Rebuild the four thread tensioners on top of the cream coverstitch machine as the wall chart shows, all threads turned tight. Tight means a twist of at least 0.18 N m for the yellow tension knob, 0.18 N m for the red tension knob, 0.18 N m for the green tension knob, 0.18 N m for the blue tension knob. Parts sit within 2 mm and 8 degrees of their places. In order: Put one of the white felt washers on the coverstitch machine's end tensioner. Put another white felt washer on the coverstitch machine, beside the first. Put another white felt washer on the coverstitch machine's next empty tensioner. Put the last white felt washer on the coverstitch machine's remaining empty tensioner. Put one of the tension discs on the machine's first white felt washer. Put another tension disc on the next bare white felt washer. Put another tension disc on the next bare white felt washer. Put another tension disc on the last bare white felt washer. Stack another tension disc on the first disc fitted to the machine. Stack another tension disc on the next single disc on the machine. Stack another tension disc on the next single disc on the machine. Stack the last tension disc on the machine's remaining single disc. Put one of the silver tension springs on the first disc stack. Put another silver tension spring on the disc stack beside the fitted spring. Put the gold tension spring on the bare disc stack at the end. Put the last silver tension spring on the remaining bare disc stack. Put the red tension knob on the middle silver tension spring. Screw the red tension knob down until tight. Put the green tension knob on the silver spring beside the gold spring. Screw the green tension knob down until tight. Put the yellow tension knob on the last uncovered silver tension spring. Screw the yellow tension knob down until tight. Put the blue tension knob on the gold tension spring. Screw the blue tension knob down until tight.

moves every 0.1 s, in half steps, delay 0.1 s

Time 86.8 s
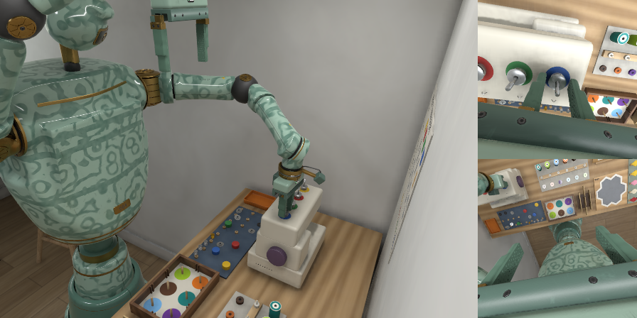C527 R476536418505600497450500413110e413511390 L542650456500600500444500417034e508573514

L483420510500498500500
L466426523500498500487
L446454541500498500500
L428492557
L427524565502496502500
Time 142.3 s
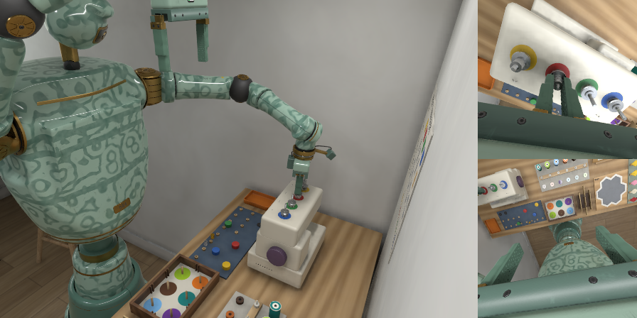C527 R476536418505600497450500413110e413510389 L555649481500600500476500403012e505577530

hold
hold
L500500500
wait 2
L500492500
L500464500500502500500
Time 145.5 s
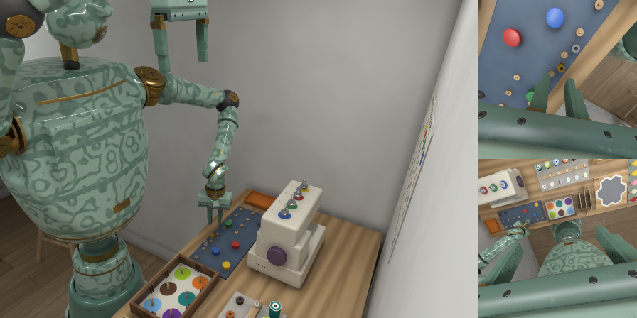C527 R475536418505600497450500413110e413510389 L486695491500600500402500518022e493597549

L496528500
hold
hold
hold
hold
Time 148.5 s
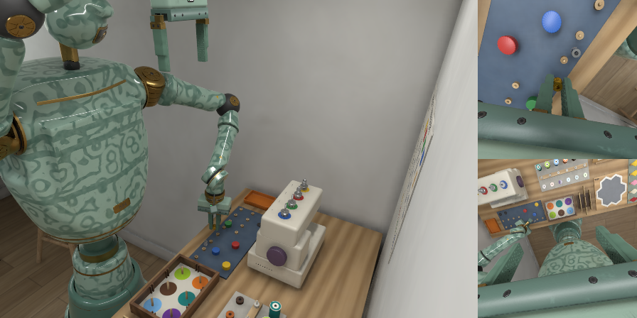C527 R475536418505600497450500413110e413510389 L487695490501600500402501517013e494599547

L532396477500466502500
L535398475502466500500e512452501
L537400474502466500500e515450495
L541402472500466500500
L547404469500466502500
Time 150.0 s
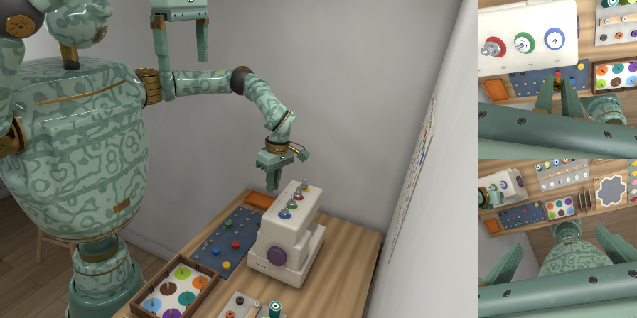C527 R476536417505600497450500413110e413510389 L534634460499600500426500433013e506570528

L543536474
L519536490498496498500
L504526500
hold
hold
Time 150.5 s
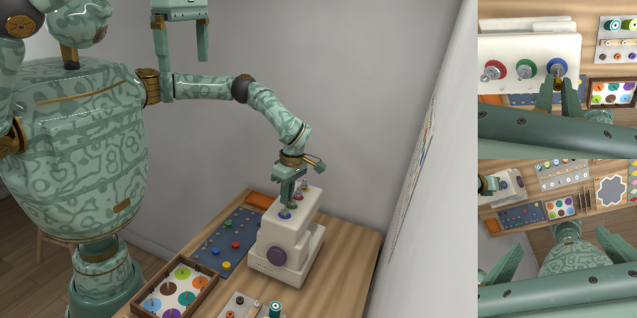C527 R476536418505600497450500413110e413510389 L542641456500600500431500428013e507574518

hold
L500500498
L502500498
L500502498
L500504500
L500506500
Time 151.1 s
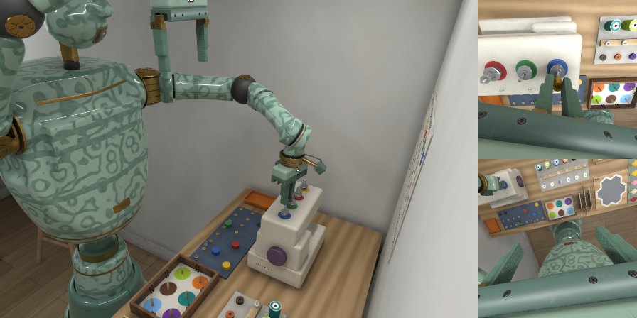C527 R476536418505600497450500413110e413510389 L542642455500600500431500428013e507575518

L500508500
L498508500
L498508500
L498506500
hold
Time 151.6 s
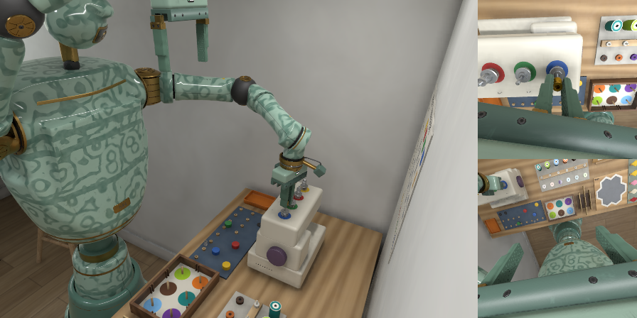C527 R476536418505600497450500413110e413510389 L542644455500600500431500428013e507576517

hold
hold
L500510500
L500522500
L500522500
L498514500
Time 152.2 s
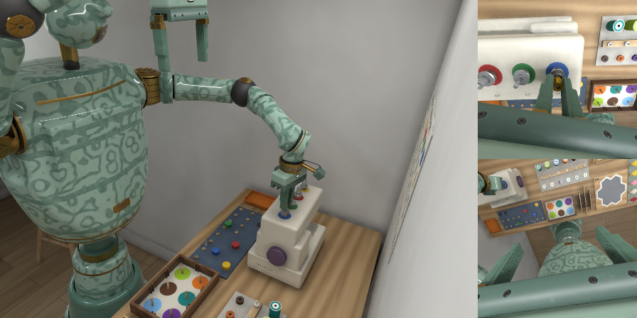C527 R475536418505600497450500413110e413510389 L542647456500600500431500428013e507577517

L498508500
L498502500500500500510
L500500500500500500509
hold
hold
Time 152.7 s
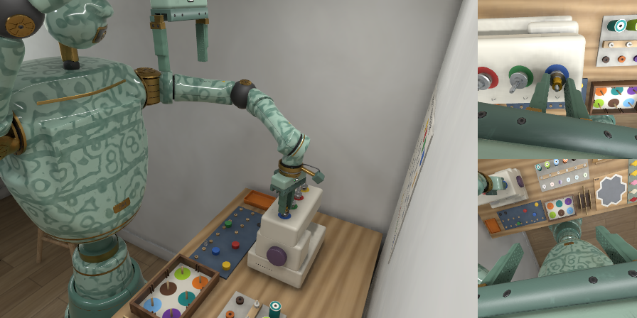C527 R475536418505600497450500413110e413510389 L542649455500600500431500428022e507578517

hold
hold
L498492500
L498464502500504500500
L494434503500508500500
L470428515500516500500e497456532
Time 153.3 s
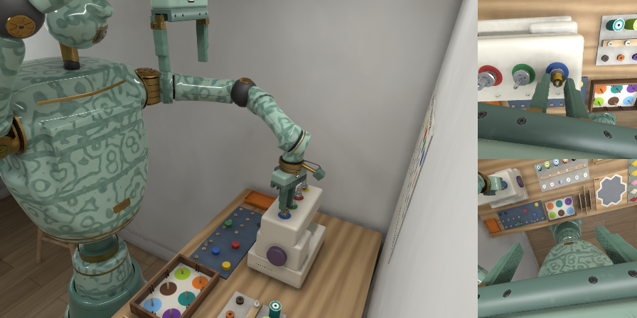C527 R476536417505600497450500413110e413510389 L542644456500600500430500429022e507577517

L443442530502526500500
L421476542502532500500
L409506549500532500500
L407532547500532502500
L409548543502534502500
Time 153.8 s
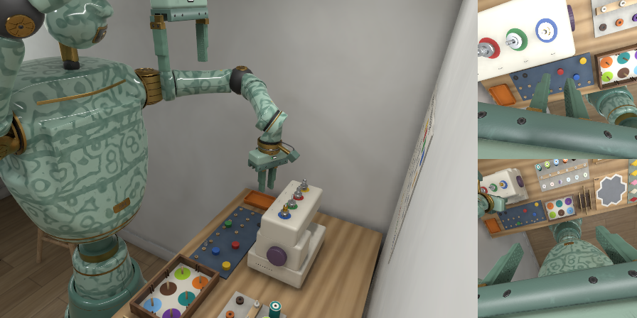C527 R476536418505600497450500413110e413510389 L525636464501600499414501448022e505571531

L414558538502534502500
L418566536500532502500
L424572533500532502500
L429576529500532502500
L433580523500532500500
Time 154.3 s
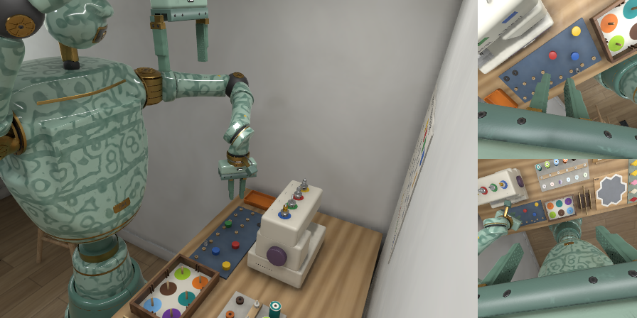C527 R475536418505600497450500413110e413510389 L503653474500600500403500477022e501579543

L436586522500532500500
L442588520500532500500
L446590519500532500500
L450592513498532500500e493546489
L455594512498532500500
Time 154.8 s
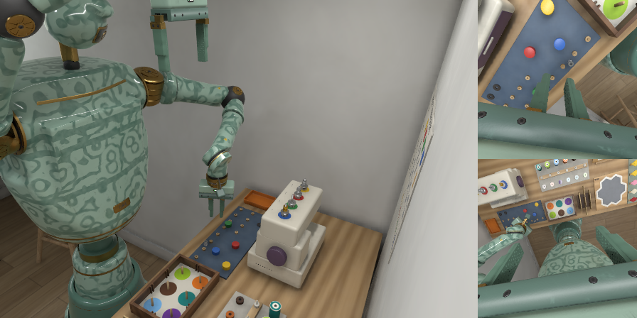C527 R475536418505600497450500413110e413510389 L488677479500600500400500506022e498591544

L461592510500532500500
L467588509500530500500
L479574504500522500500
L492556503500512500500
L498530502
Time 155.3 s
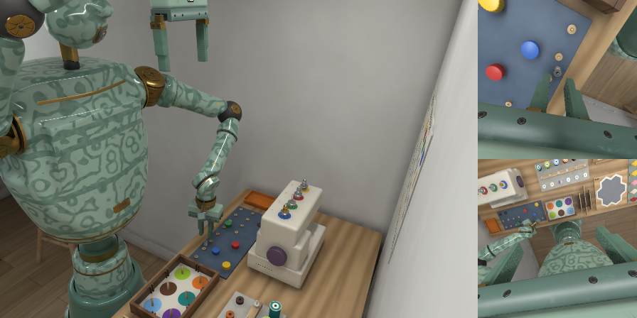C527 R475536418505600497450500413110e413510389 L480700481500600500405500531022e496604539

L500508500498502500500
hold
L500498500
L500502500
L500512500
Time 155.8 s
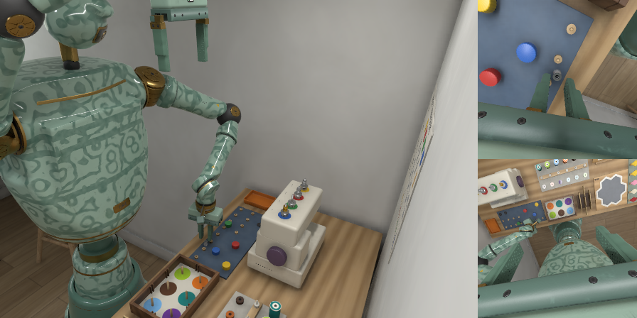C527 R475536418505600497450500413110e413510389 L479702481500600500405500532022e495606538

L500524498
L500530498
L500528500
L498520500
L498514500
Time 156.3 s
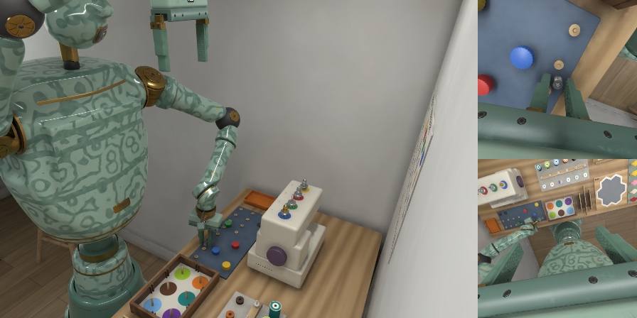C527 R476536418505600497450500413110e413510389 L480709481500600500405500532022e494609536

hold
L500504500
hold
hold
L500500500
L500498500500500500488
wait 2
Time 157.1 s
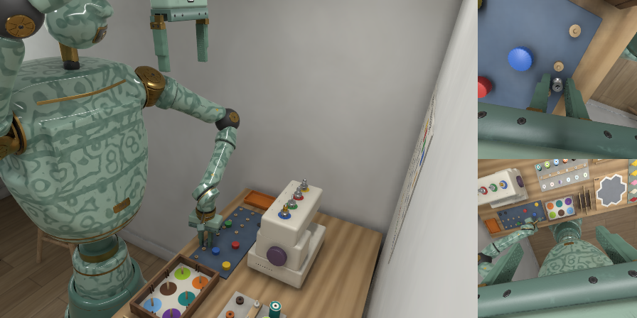C527 R476536418505600497450500413110e413510389 L480709481500600500405500532014e494610536

hold
L500500500500500500497
L500500500500500500506
L500494500
L502466502
L510434503500496500500
L524410504500484500500e515444528
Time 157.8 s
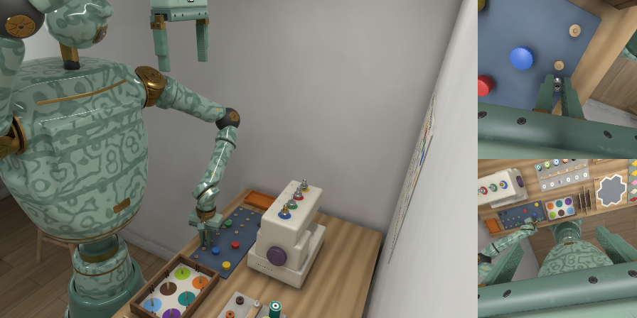C527 R476536418505600497450500413110e413510389 L480707481500600500405500532013e494608537

L536400506500472500500
L544398506502466500500
L546398505502464502500
L550398503502464502500
L554400503500464500500
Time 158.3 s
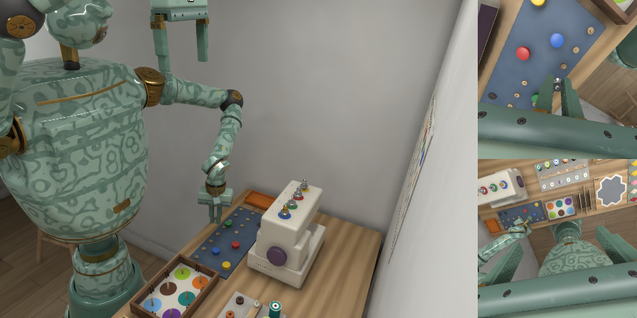C527 R476536418505600497450500413110e413510390 L489681482500600500400500509013e497593546

L558404500500464500500
L563406496500462500500
L569410493502462500500
L575414490502464500500
L580420486500464500500
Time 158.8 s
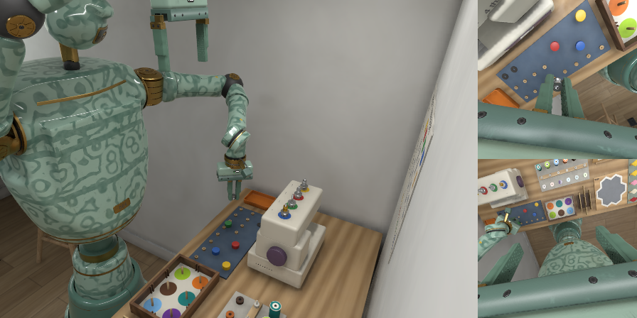C527 R475536418505600497450500413110e413510390 L505656482500600500403500476013e496581550

L584426482500464500500
L587436479500464500500
L591444473500464500500
L596456465500464498500e526474440
L598472462500466498500
